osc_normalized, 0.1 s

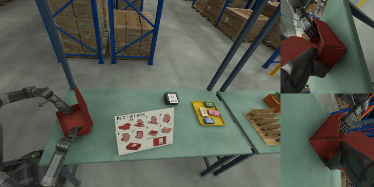R 533 -187 25, 61 6 -79, -4 100 4, 3, tips 15 38 124, 21 56 123, 4 56 125, -13 57 121, -27 57 108. L 519 64 33, 53 3 -85, -4 100 1, 6, tips 14 -40 121, 18 -60 124, 4 -61 124, -12 -61 121, -28 -62 109. Base. Camera 539 -802 1014, 45 54 -71, 82 -56 9

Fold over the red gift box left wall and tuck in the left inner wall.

[0.000, 0.000, 0.000, 0.000, 0.000, 0.000, 1.00, 0.000, 0.000, 0.000, 0.000, 0.000, 0.000, 0.000, 0.000, 0.000, 0.000, 0.000, 0.000, 0.000, 0.000, 0.000, 0.000, 0.000, 0.000, 0.000, 0.000, 0.000, 1.00, 0.000, 0.000, 0.000, 0.000, 0.000, 0.000, 0.000, 0.000, 0.000, 0.000, 0.000, 0.000, 0.000, 0.000, 0.000, 0.000, 0.000, 0.000]
